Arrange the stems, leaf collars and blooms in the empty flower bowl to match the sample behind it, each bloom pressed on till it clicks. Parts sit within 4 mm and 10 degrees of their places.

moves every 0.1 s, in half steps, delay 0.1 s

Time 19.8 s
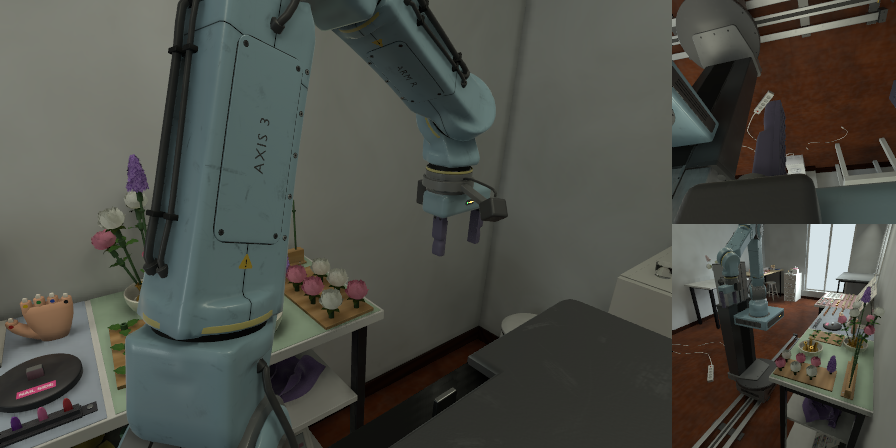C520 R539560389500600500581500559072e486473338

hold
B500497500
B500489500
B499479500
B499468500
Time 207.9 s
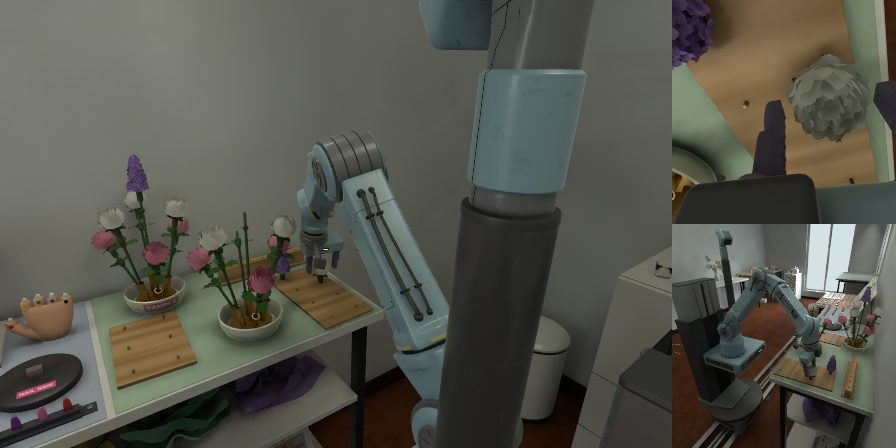C520 R482619489490597520590500544062e504532408

R501510507
R501506504
R500504503
hold
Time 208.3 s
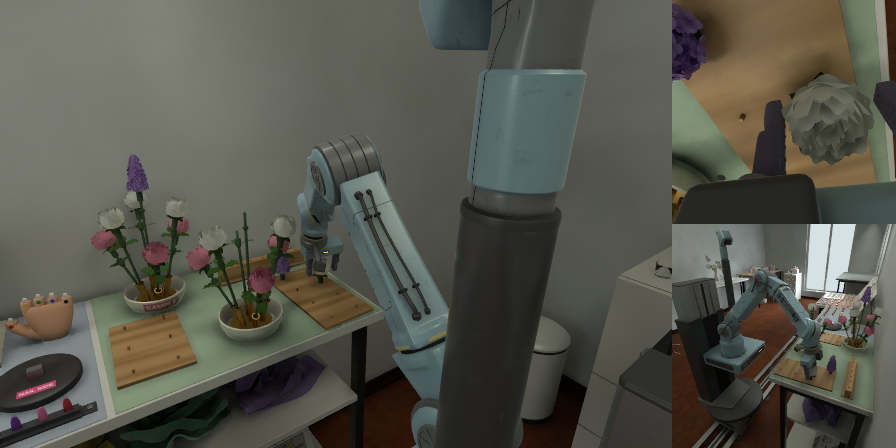C520 R483621491490597520590500544062e504533410

R500502500
R500500500500500500460
R500500500500500500460
R500500500500500500460
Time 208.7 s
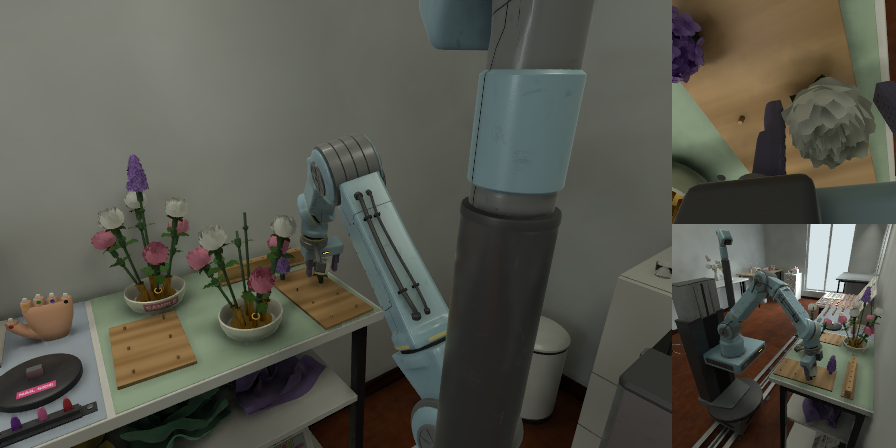C520 R483621491490597520590500544059e504533410

R500500500500500500460
R500500500500500500490
R500500500500500500490
R500500500500500500490
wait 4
R500486500
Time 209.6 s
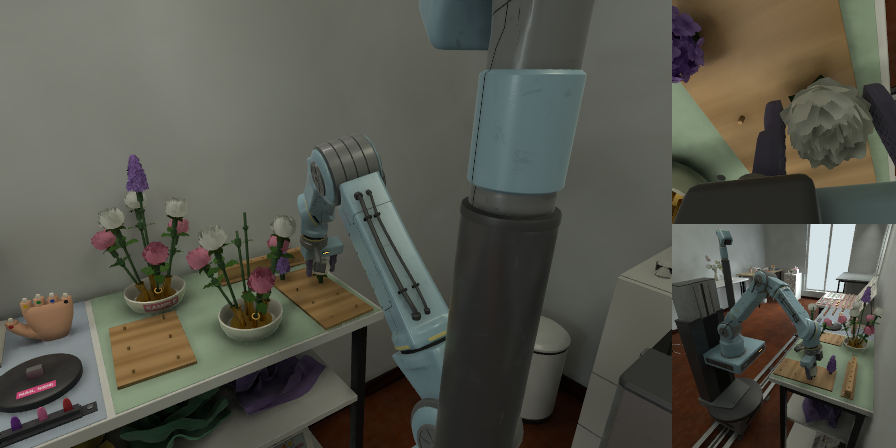C520 R483622491490597520590500544054e504533410

R500468500
R494446500496500498500
R484428501494500497500
R466418499490500495500
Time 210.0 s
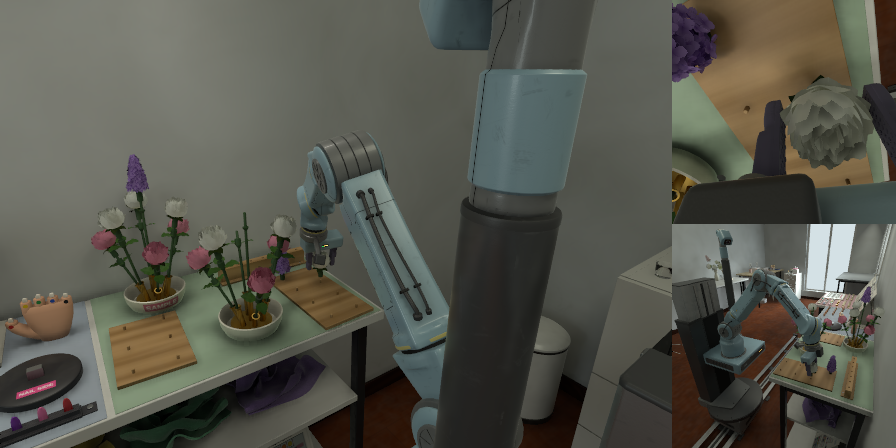C520 R482615491490598519590501543054e504532408

R451414497487500495500
R438420492488500493500
R433426487489500494500
R427428481490500495500
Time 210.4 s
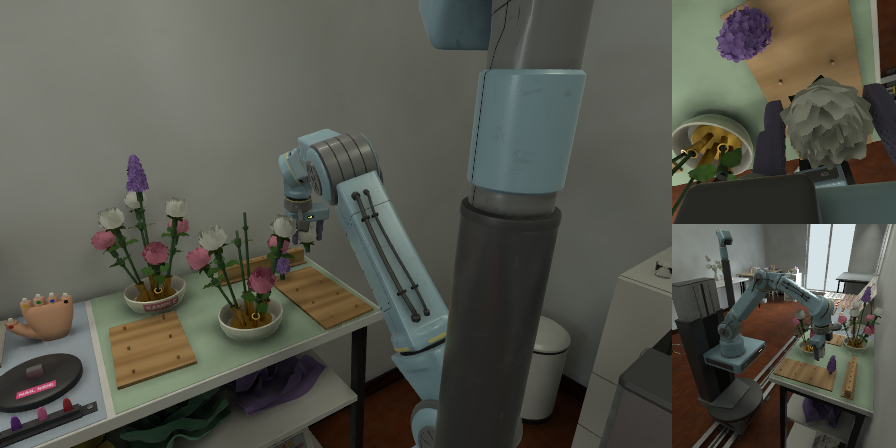C520 R473597490494599512590500543054e501533407

R427434475489500497500
R426436465489500497500
R426440457490498495500
R427444448492498497500
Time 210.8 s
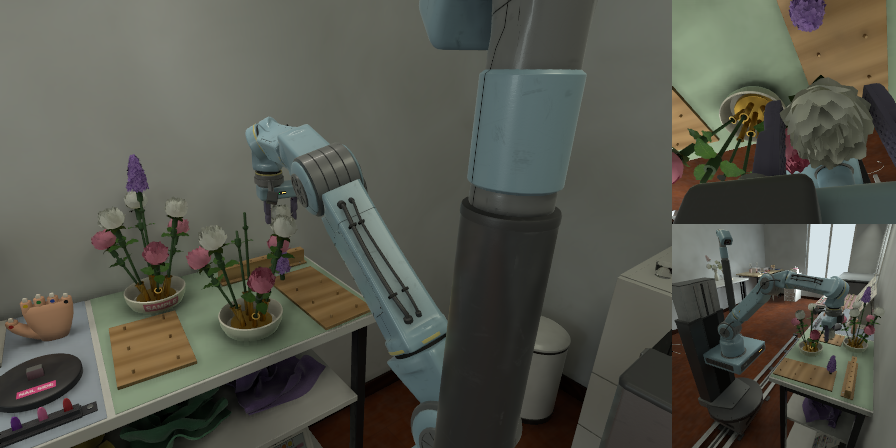C520 R459583485497600505590500543054e495538409

R431452441492500497500
R437460433
R446470430496500498500
R461482438
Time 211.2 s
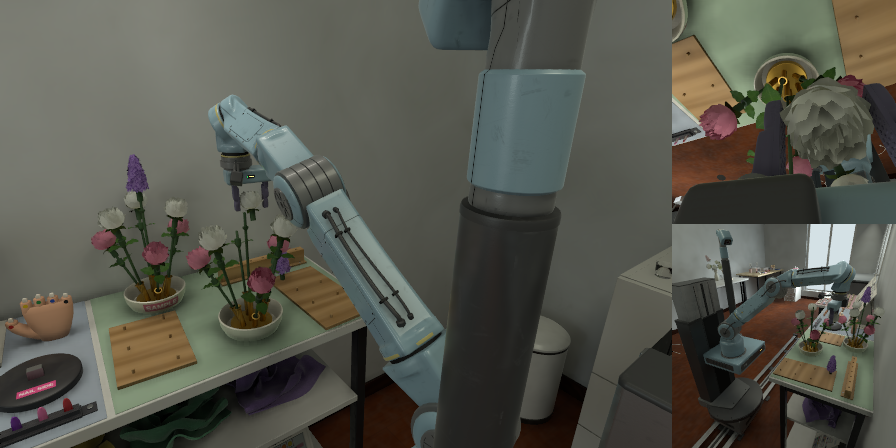C520 R442570471500600499590500543054e488542408

R477498455
R494510473
R499518487
R500512497
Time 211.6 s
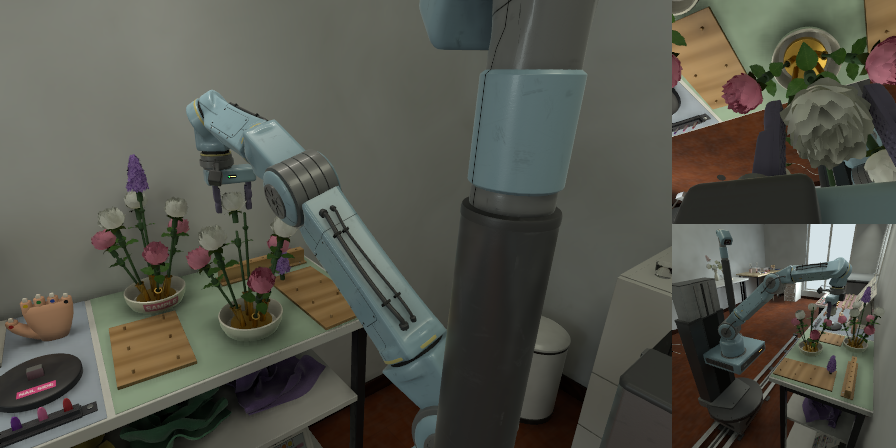C520 R437569461500600498590501543054e487538401

hold
hold
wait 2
R501500501499500499500
hold
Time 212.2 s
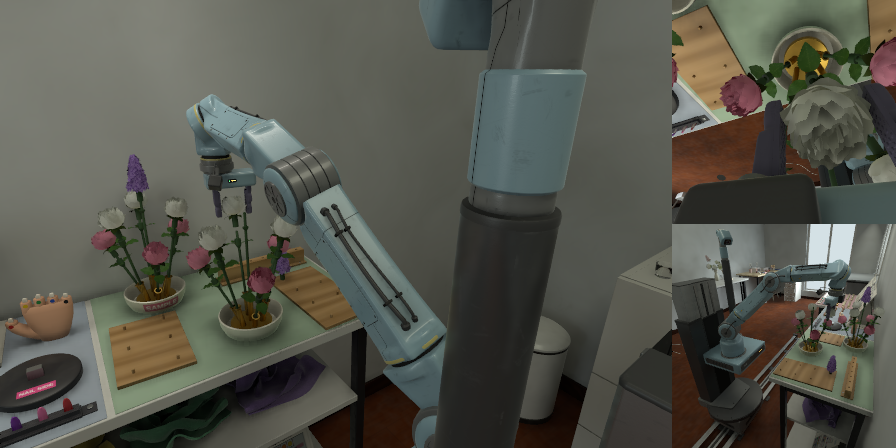C520 R437571461500600498590501543054e487537400

hold
hold
R500502500
R500506497
R500510497
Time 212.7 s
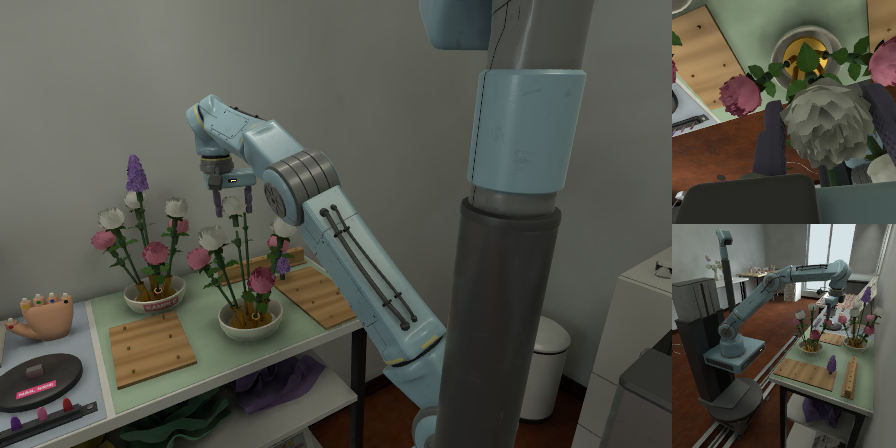C520 R437571461501600497590500543054e487538400

R500510497
R501512499
R502510496
hold
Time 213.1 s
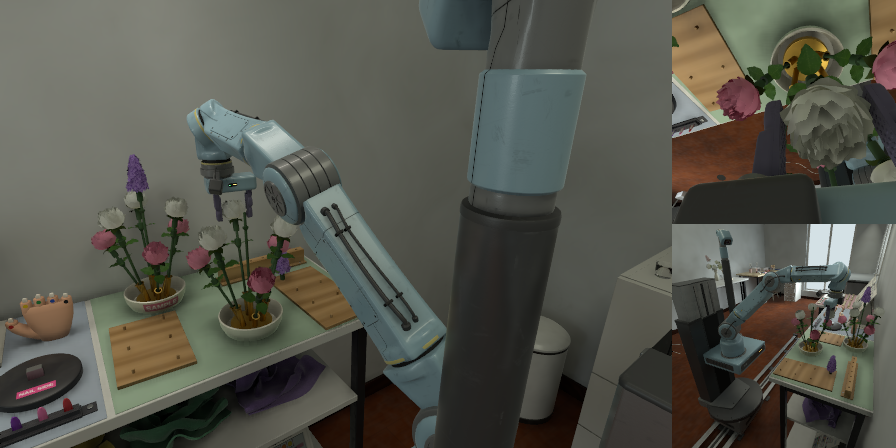C520 R437573460501600497590500543054e487537399

hold
R500500500
hold
R500502500
R501510499e496498490
R502520496
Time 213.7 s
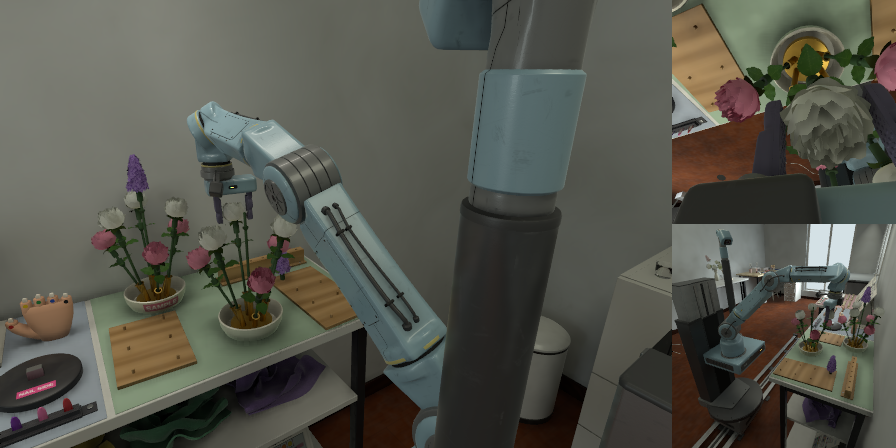C520 R437574460501600497590500543054e487536398

R503520494
R503524497499500501500
R500524497
R499524499
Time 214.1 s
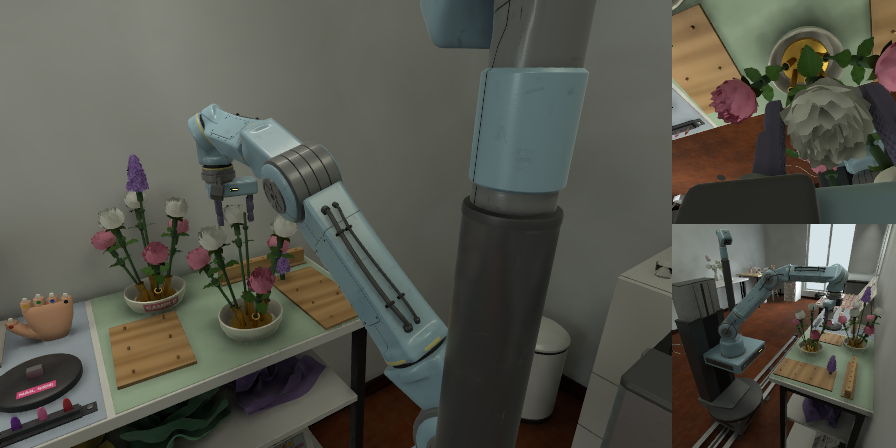C520 R438575459501600499590500544054e487535396

R496514501
R496504504
R497496506
R498490504
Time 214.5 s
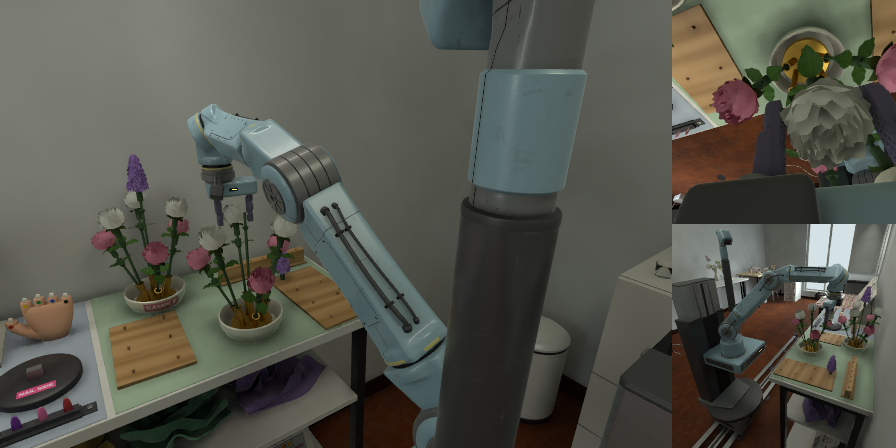C520 R437575459501600498590500544054e487536397

hold
hold
hold
R501504499
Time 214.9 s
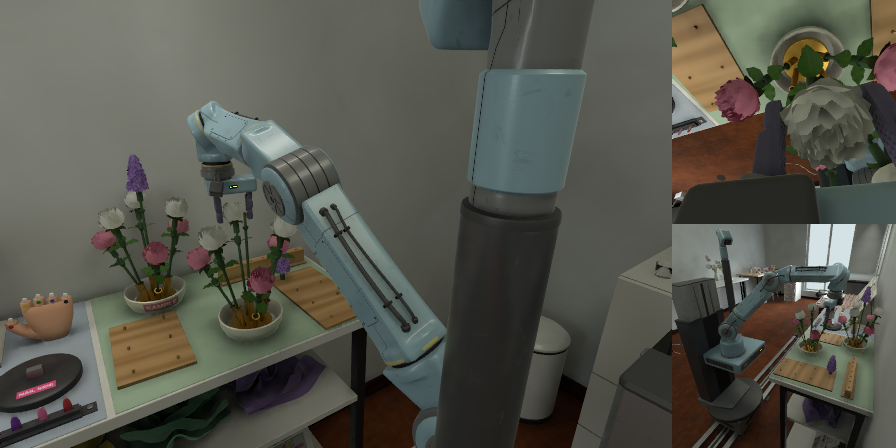C520 R437574460501600498590500544054e486537398

R501510499
R500508497
R499504499500500500510
R500502500500500500507
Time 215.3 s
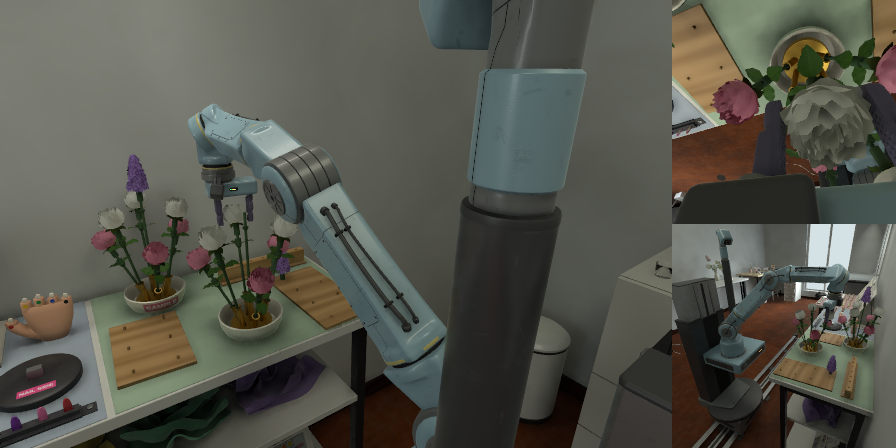C520 R437575460501600498590500544054e487536397

hold
hold
hold
hold
R497490497
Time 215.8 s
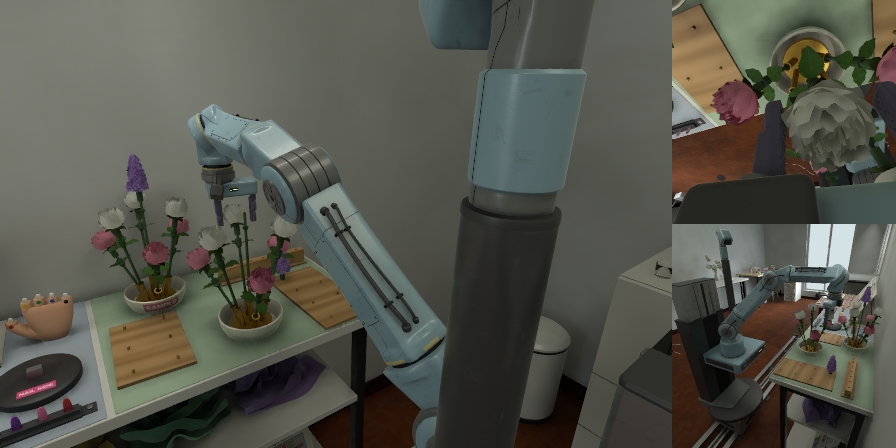C520 R437575460501600498590500544061e487536397

R495476494
R496456496
R500444497
R503448500500498500500
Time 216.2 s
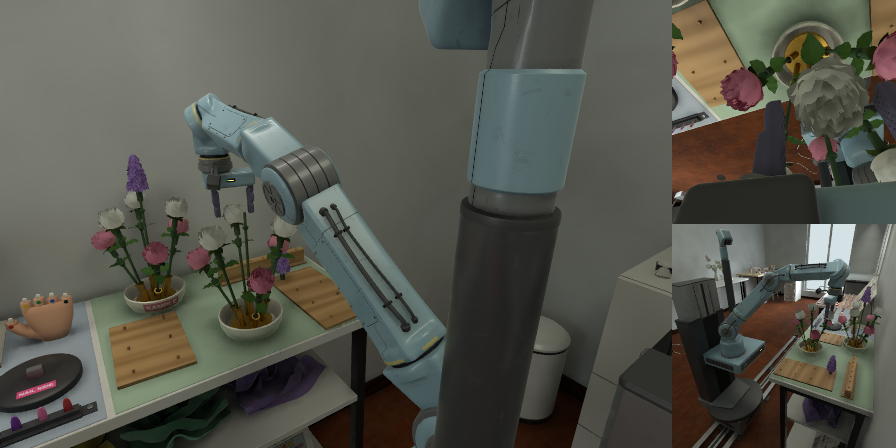C520 R437568459501600498590500544061e486537398

R507458502501492501500
R521470513501482504500
R539474527503474506495
R554494540503470506500
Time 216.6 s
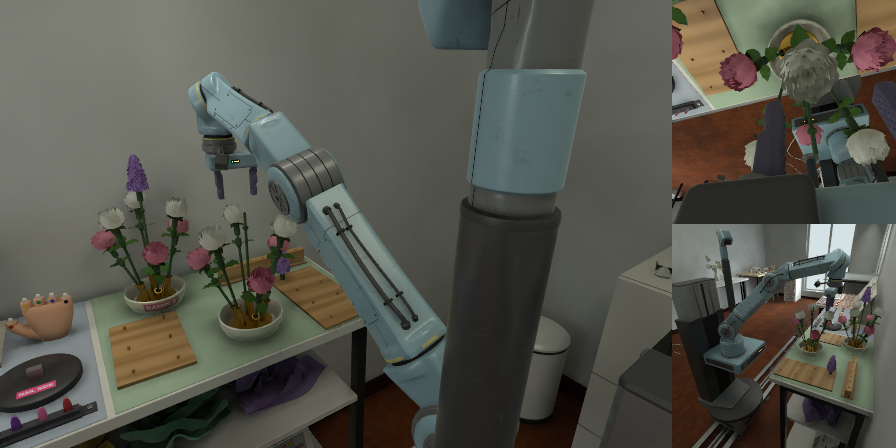C520 R440559461499600499586502552061e488537402

R564514547504468507500
R568536549505470506500
R562554546504472504500
R557568543504474504500
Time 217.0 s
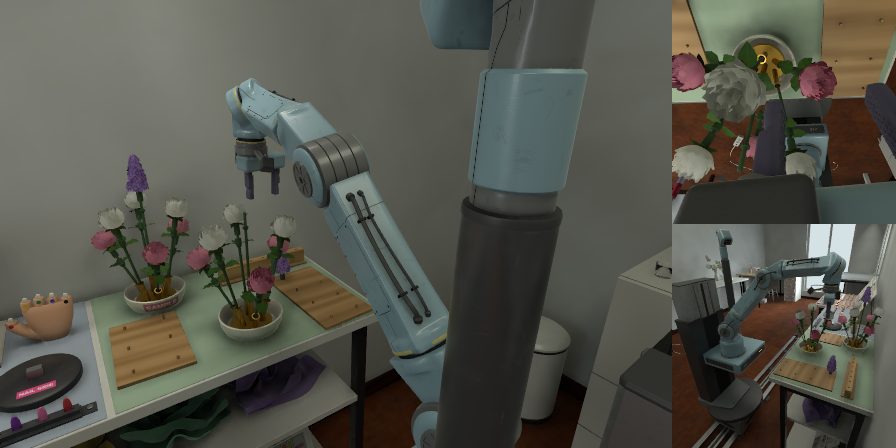C520 R454564471494600501571503570056e497532402

R554578540505476506500
R547582535507478504500
R543586534506478503500
R537588531506480503500e508506514
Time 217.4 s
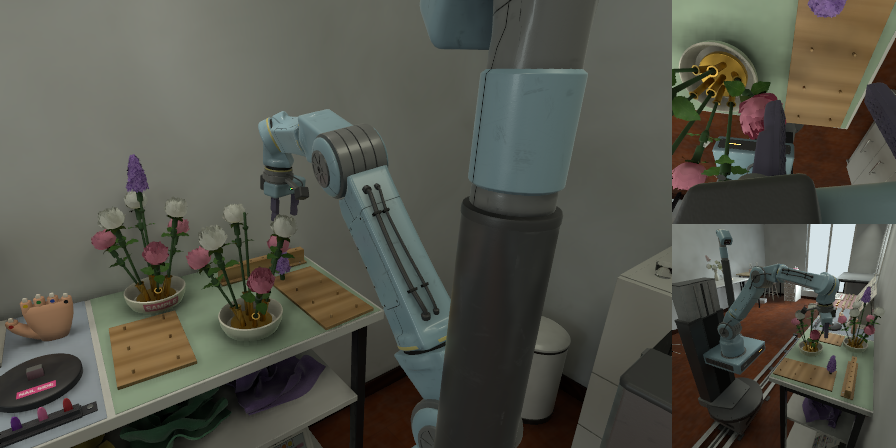C520 R465582479490599503556503583056e504529404

R530586526506480503500
R522576521504482502500
R514558517504486502500
R501538510504492502500
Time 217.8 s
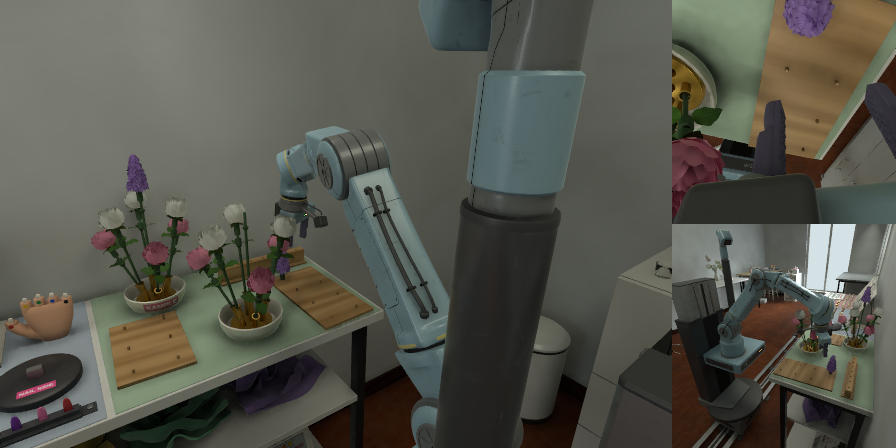C520 R471599485488599505544501590056e506531408

R493524507501496501500
R494512503
hold
R500498500
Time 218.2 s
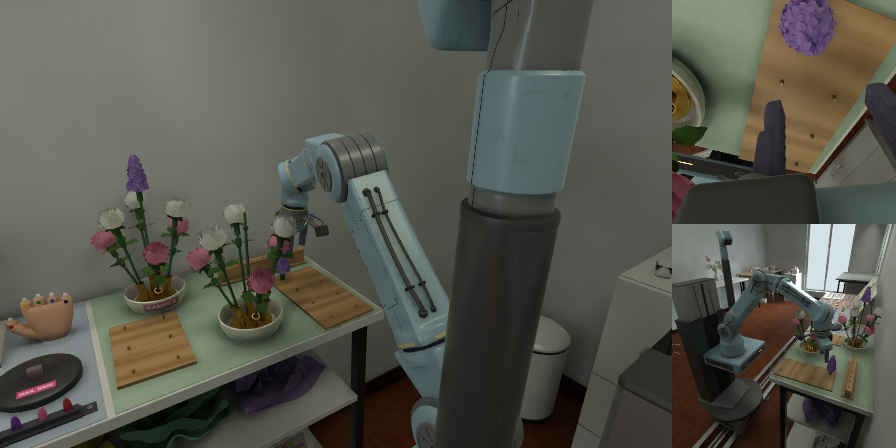C520 R470604486487599505541500591056e506532410

hold
R499502501
R489514505
R476528509
R467542515
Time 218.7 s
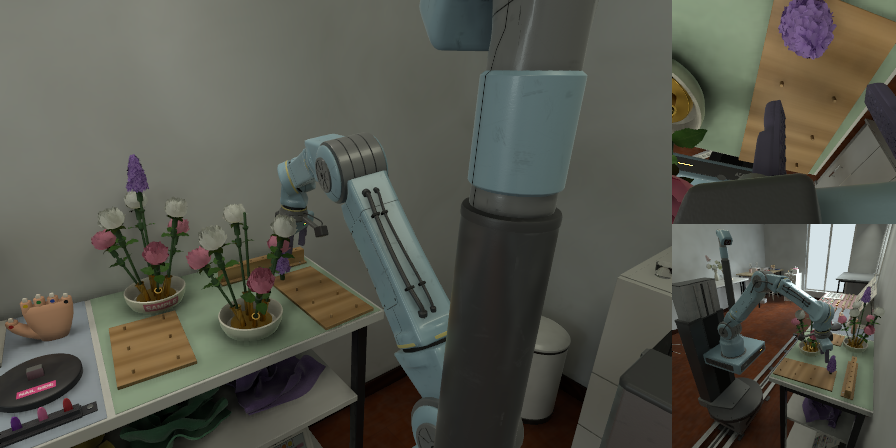C520 R469605487487599506541500591056e505533411

R466546516
R470540515
R481526512
R488516511
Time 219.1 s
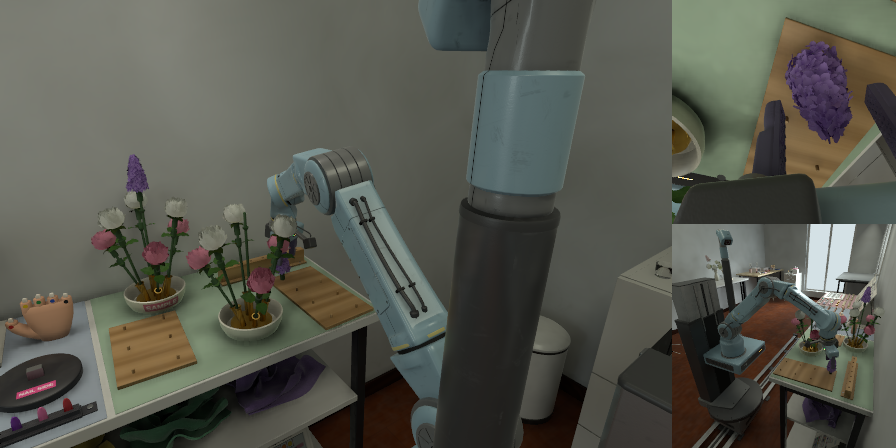C520 R462614490487599505541500591056e500540416

R493512510
R497508506
R498506504
hold
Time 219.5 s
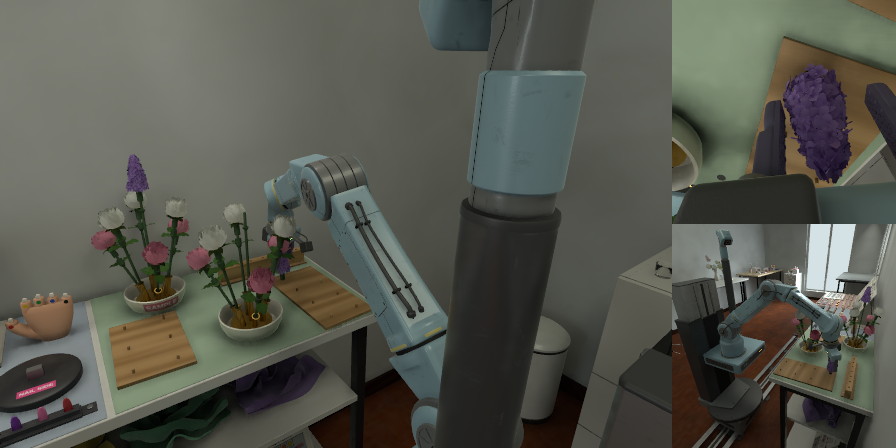C520 R460617492487599506541500591056e499543418

hold
R500500500500500500460
R500500500500500500460
R500500500500500500460
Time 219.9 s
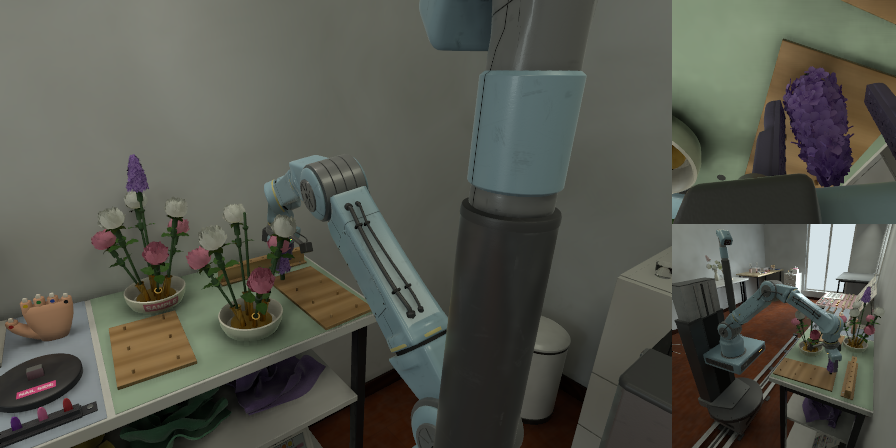C520 R460617492487599506541500591056e499543418

R500500500500500500460
R500500500500500500490
R500500500500500500490
R500500500500500500490
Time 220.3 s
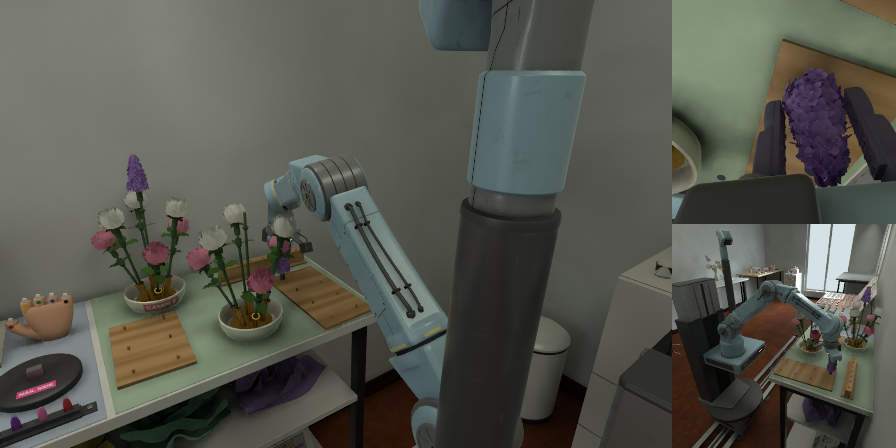C520 R460617492487599506541500591041e499543418

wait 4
R500486500
R499468499
R500444494
R499426490
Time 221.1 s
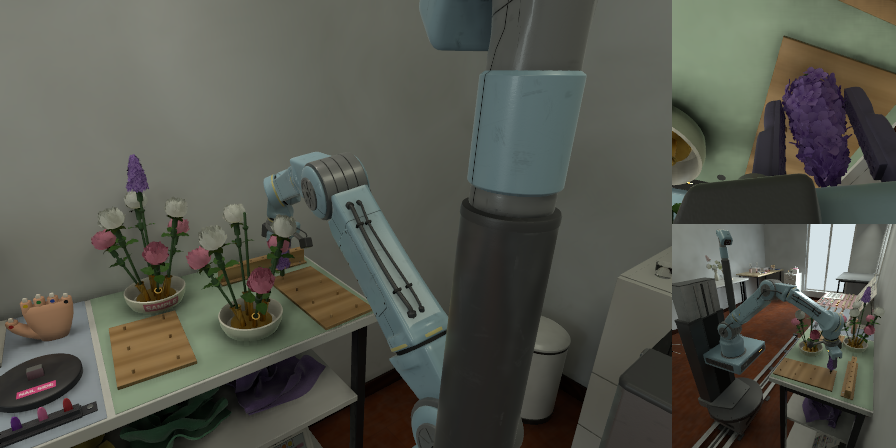C520 R460613492487599506541500591041e499542417

R498412480
R493408469
R491406459
R493408454
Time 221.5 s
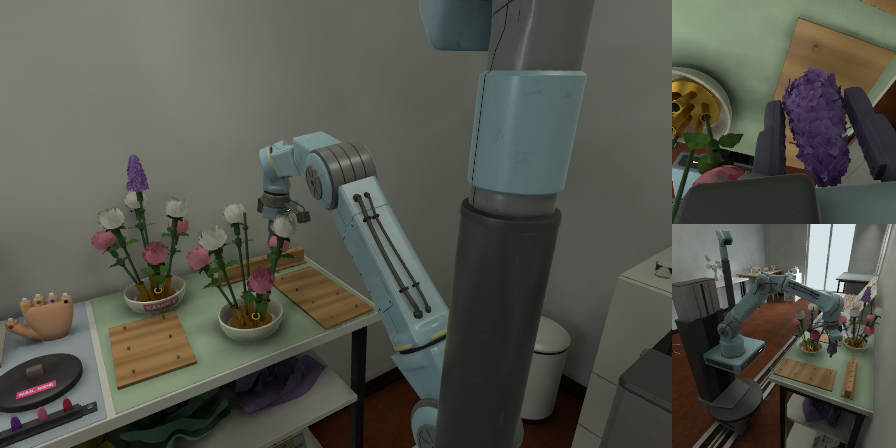C520 R459593487487599506541500591041e501536412

R490412449
R489414444
R489418442
R489420439
